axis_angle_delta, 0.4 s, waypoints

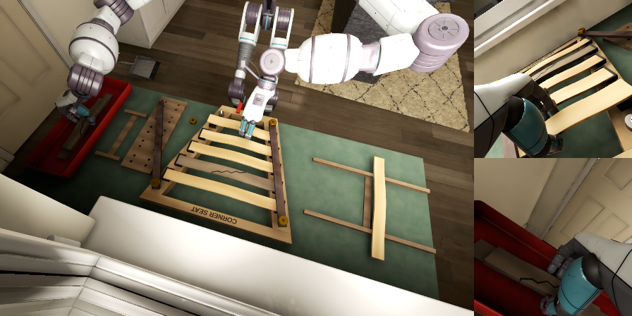R 719 -606 39, 0 -4 -100, -5 -100 4, 45, tips 22 25 153, 33 90 154, 9 91 155. L 622 40 65, 2 -7 -100, -100 6 -2, 32, tips 21 -33 153, 34 -85 154, 9 -86 155. Base. Camera 1154 87 789, -47 -7 -88, -21 98 3

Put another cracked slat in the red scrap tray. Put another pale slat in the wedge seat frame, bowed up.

right position: 0.0 0.0 0.0; thumb: 0.0 0.0 0.0; index: 0.0 0.0 0.0; middle: 0.0 0.0 0.0
left position: 0.1 1.2 -0.2; rotation: 0.74 0.18 0.65 0.3; gripper: 1.7; thumb: 0.2 -2.4 -0.7; index: -0.2 1.1 -0.3; middle: -0.1 1.3 -0.4
base: 0.0 0.0 0.0
